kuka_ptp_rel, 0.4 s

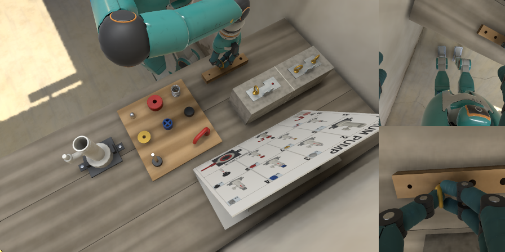R joints 120 64 -96 124 101 -71 14, 392 -125 909, -3 1 -100, 39 92 0, 0, tips 0 -6 144, 12 6 146, -12 7 146. L joints 170 -23 124 96 60 107 -126, 424 117 1176, 0 0 -100, 0 -100 0, 126, tips 0 75 145, 12 -74 147, -12 -74 147. Torso joints 428. Camera 601 -567 1568, -23 28 -93, 80 60 -1

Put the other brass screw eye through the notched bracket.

R: PTP_REL {A1 1.53, A2 0.83, A3 1.41, A4 -0.07, A5 2.41, A6 -1.75, A7 -0.66}
R: SET_middle({middle_x 0.0, middle_y -0.9, middle_z -0.5})
